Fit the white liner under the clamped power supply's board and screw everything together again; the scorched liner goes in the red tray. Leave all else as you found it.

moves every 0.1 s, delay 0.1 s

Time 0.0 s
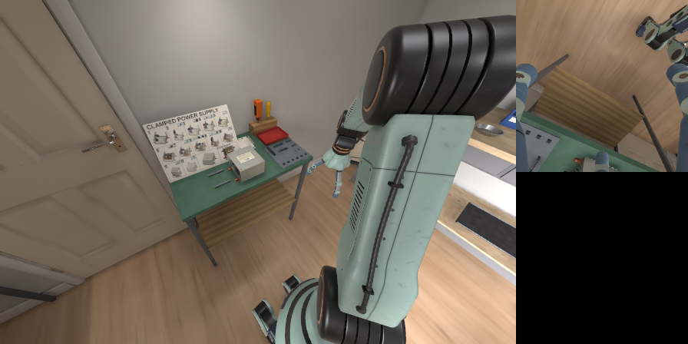C547 R570633364500600501417500444142t500418647i571541647m429541647e544518300

hold
R500497500
R499490501e500490500
R499481501e501480501
R499475502e501474500
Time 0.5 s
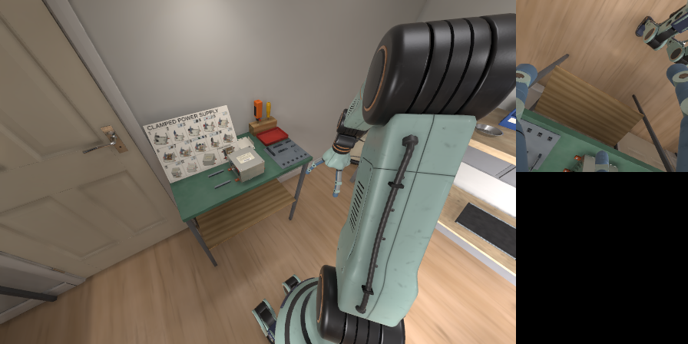C547 R569632365500600501417501444142t500418647i571541647m429541647e543519300

R499475502500500500500e502474499
R499477501e502475501
R500481500e503476503
R501486499e505477505
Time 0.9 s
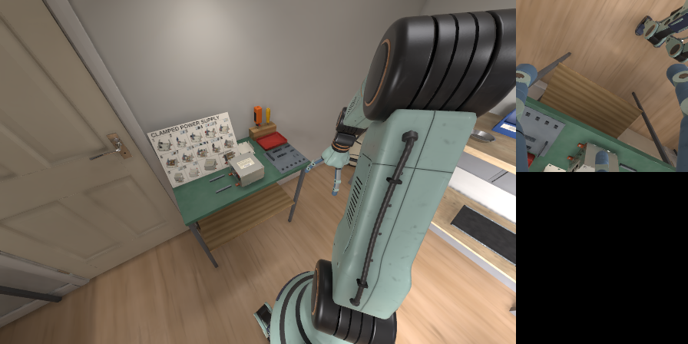C547 R569631366500600501417501444142t500418647i571541647m429541647e543518301

R502493498e505483506
R502499498
R501502498
hold
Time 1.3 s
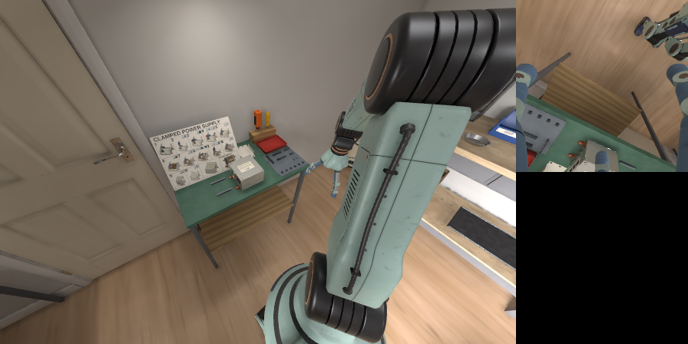C547 R570635365500600501417500444142t500418647i571541647m429541647e546516302

hold
hold
B503499500
B511496499
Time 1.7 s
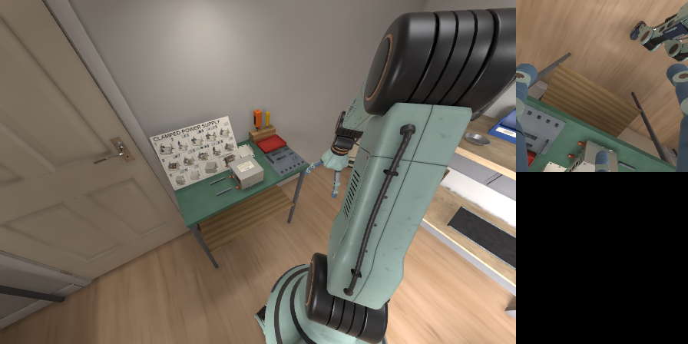C547 R569634365500600501417501444142t500418647i571541647m429541647e545517302

B522491498
B533487497
B543484496
B551481495
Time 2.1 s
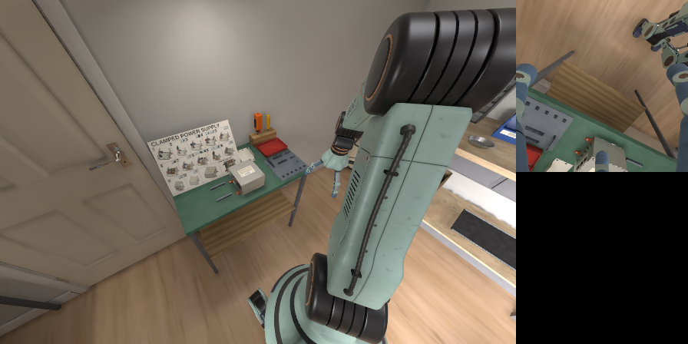C547 R569634366500600501417501444142t500418647i571541647m429541647e545517301

B555479495
B558477495
B560476494
B559477494
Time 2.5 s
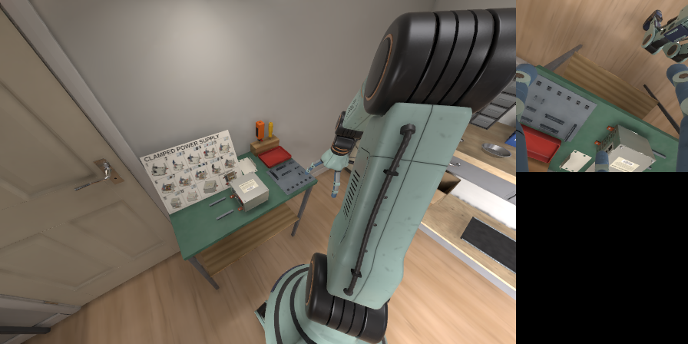C547 R569634365500600501417501444142t500418647i571541647m429541647e546517299

B557478495
B552480496
B545482496
B536486496
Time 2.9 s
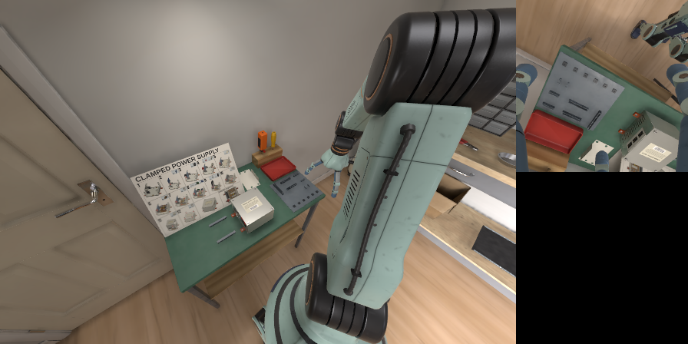C547 R569635365500600501417501444142t500418647i571541647m429541647e546517299

B527490497
B517494498
hold
hold
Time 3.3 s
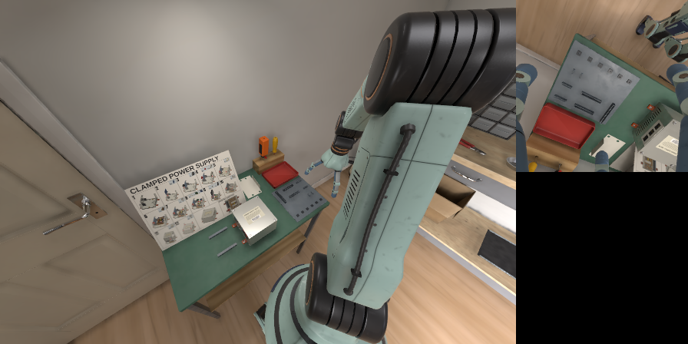C547 R569635365500600501417500444142t500418647i571541647m429541647e545517301

R499499499500501500500t500501500i499500500m501500500 B500500500
R490498511500507500500t500512500i490494500m510494500
R479497525500514500500
R470495534500521500500t500510499i491495499m509495499
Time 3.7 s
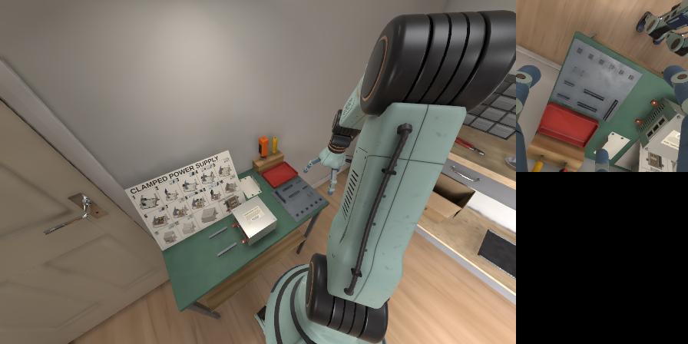C547 R566634369500600501413501450134t500425647i565537647m435537647e544517304

R465494539500526500500t500507499i491495499m509495499
R462494542500529500500t500506500i490495500m510495500
R460493545500530501500t500505500i490494500m510494500
R459493545501530501500t500506500i489494500m511494500
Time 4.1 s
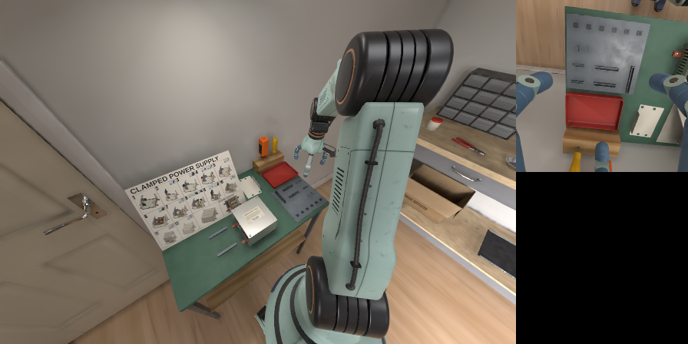C547 R551631386501600500401501488109t500435647i553531647m447531647e540521312

R460494544501529500500t500507500i490494500m510494500
R460493545501529500500t500508500i496497500m504497500
R460493545501529501500t500508500i496498500m504498500
R460494544500529501500t500509500
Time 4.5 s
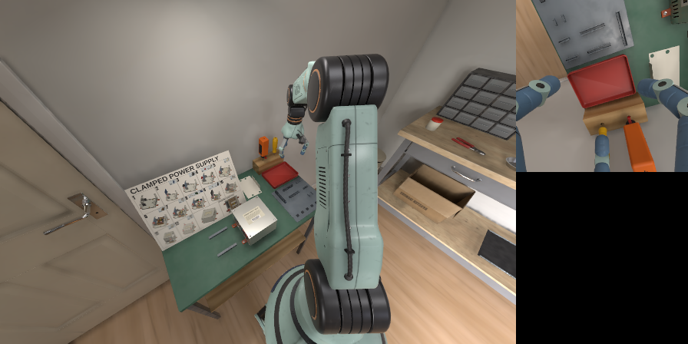C547 R533628406501600500405501532089t500444647i544525647m456525647e534530325

R460494544500529501500t500500501i495497500m505497500
R461494544501529500500t500512499i481489496m519489496
R463494542501527500500t500505500i495497500m505497500
R469495536501523501500t500517497i486492497m514492497
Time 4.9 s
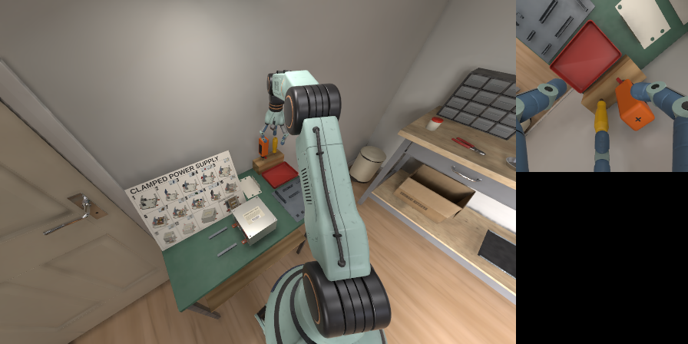C547 R516625425501600499428501569066t500453647i533519645m467519645e526547339

R476497528501518501500t500497500i510506502m490506502
R487498516501510500500
R496500505
hold
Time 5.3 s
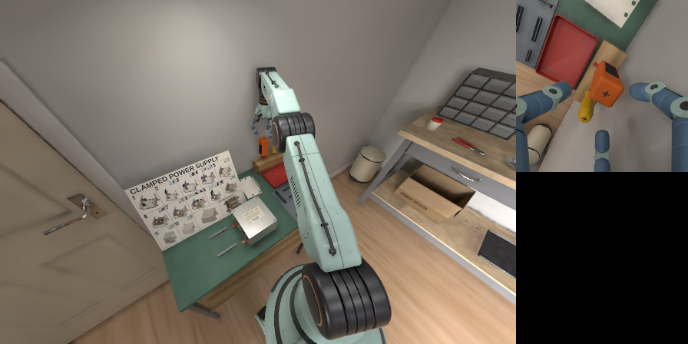C547 R507623435501600500445501583074t500454646i538522647m462522647e521569349

Ri502501500m498501500
hold
hold
R501517500t500505500i496497500m504497500
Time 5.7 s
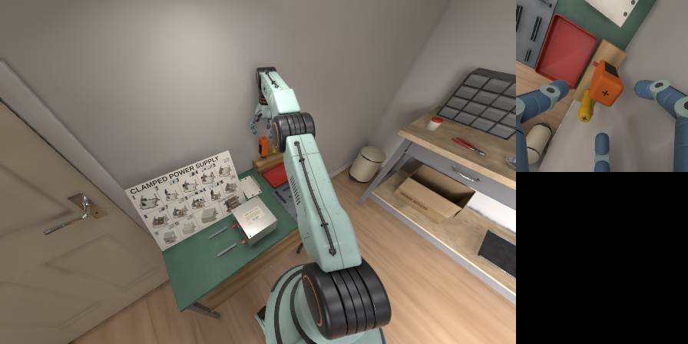C547 R507623435500600500445500583079t500452646i541524647m459524647e521569350

R502535500500499501500
R501544500499498501500t500505500i496497500m504497500
R501545500t500505500i495498500m505498500
R500545500t500505500i495498500m505498500
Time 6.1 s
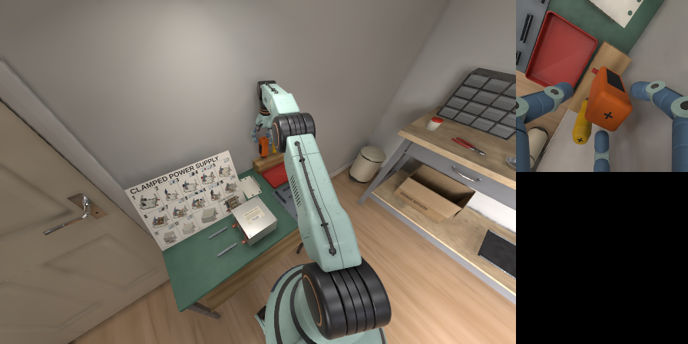C547 R507638435500600499443500582070t500457646i537521647m463521647e522569350

R500542500t500505500i495497500m505497500
R500532500t500505500i495497500m505497500
R500523500t500505500i495497500m505497500
R500512500t500505500i495497500m505497500
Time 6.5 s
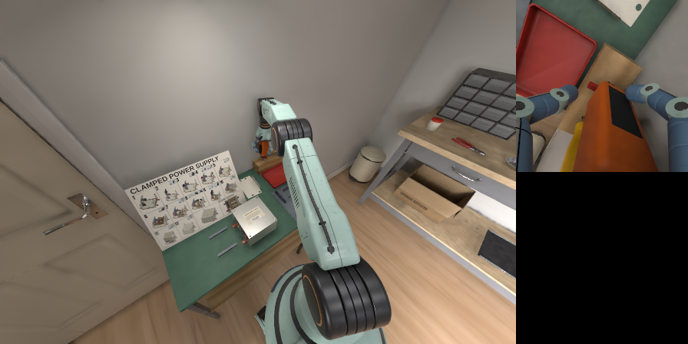C547 R508655435500600499443501582057t500464646i531518647m469518647e521574352

Rt500505500i495497500m505497500
Rt500505500i495497499m505497499
Rt500505500i499499499m501499499
Rt500505500
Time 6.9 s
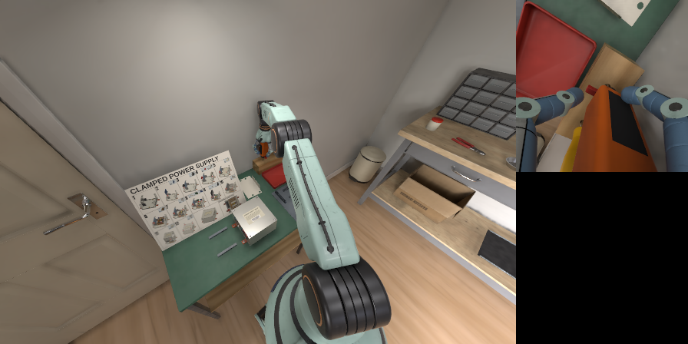C547 R508657435500600499443500582047t500470646i528516647m472516647e521575352

Rt500505500m501500500
Rt500505500i499500500m501500500
Rt500505500i499500500
Rt500504500
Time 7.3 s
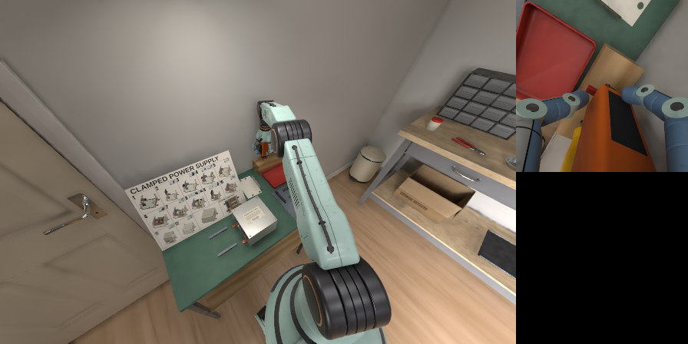C547 R508657435500600499443500582043t500476646i529516647m472516647e521575352

Rt500504500
Rt500504500i499500500
Rt500505500
Rt500505498i491495497m509495497
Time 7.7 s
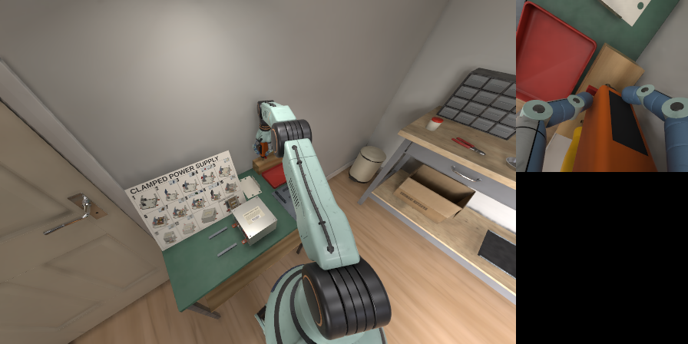C547 R508657435500600499443500582041t500481647i529516647m472516647e521575352

Rt500516491i476486488m524486488
Rt500525483i464479477m536479477
Rt500527482i462479475m538479475
Rt500525484m537480476
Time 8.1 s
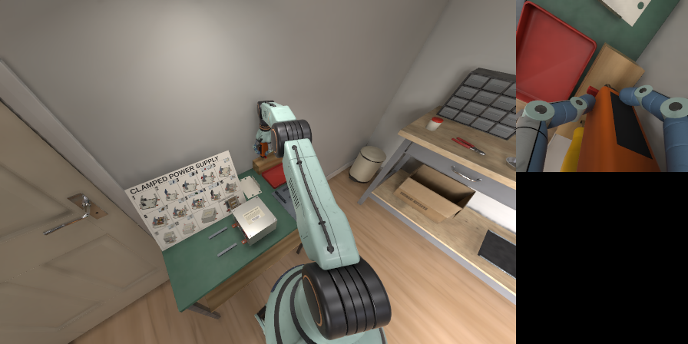C547 R508657435500600499443500582034t500484645i526514645m475514645e521575352

Ri463480476
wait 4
R500498499
hold
Rm537481476
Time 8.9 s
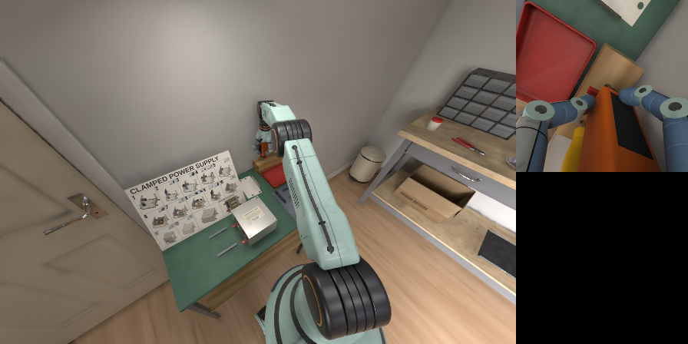C547 R508657435500600499443500582033t500485644i526514645m475514645e521575352

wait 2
R500490500
R500479500
R501467499t500524485i462481476m538481476
R502459499500501500500
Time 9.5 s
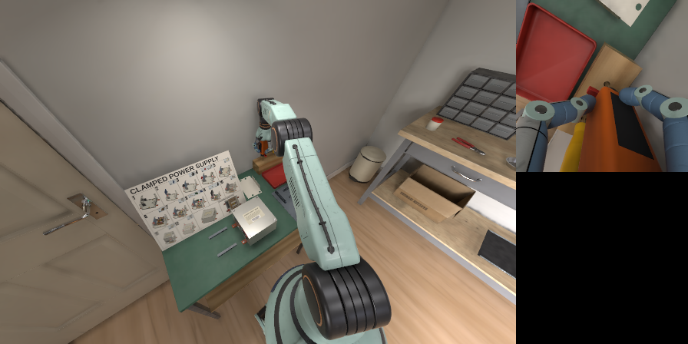C547 R508653435500600499443500582033t500485644i526514645m475514645e521574351

R511457494500506500500
R523461488500512500500
R539480481500521500500
R552500475500528500500
